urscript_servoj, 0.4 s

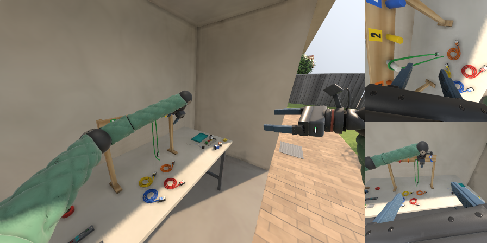R joints 39 39 9 137 -101 81 -5, 606 -273 1396, 68 70 -22, 73 -63 27, 110. L joints 88 25 -70 80 44 -115 2, 974 173 1262, 37 49 -79, -47 -63 -62, 60. Torso joints 732. Camera 158 7 1534, 94 10 -33, 11 -99 0
servoj([0.6888, 0.6863, 0.1531, 2.3969, -1.7680, 1.4147, -0.0926]) # right
rq_move(0) # right
servoj([1.5401, 0.4336, -1.2261, 1.4022, 0.7700, -1.9998, 0.0320]) # left
rq_move(116) # left
set_torso([0.732])

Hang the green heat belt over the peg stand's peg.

halt
